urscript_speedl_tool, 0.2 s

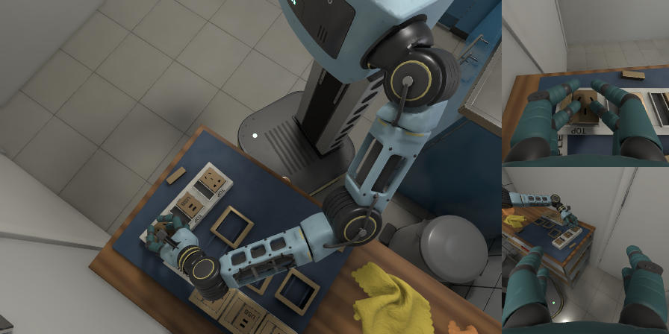R -239 578 607, -9 48 -87, -100 -6 7, 112, tips 19 -66 131, 19 66 131, -19 66 131, -19 -66 131. L -203 900 98, -61 60 52, 65 0 76, 14, tips 19 15 131, 19 -15 131, -19 -15 131, -19 15 131. Base. Camera 987, 2 96 27, 100 -2 0

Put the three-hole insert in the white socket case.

speedl(in_tool([-0.002, 0.001, -0.002, 0.00, 0.00, 0.00]), a=5) # right
rq_move(0) # right
set_thumb([0.000, 0.000, 0.000]) # right
set_index([0.000, 0.000, 0.000]) # right
set_middle([0.000, 0.000, 0.000]) # right
set_ring([0.000, 0.000, 0.000]) # right
speedl(in_tool([-0.035, 0.001, 0.028, 0.00, 0.00, 0.00]), a=5) # left
rq_move(223) # left
set_thumb([0.000, 0.000, 0.000]) # left
set_index([0.000, 0.000, 0.000]) # left
set_middle([0.000, 0.000, 0.000]) # left
set_ring([0.000, 0.000, 0.000]) # left
set_base([0.000, 0.000, 0.00])
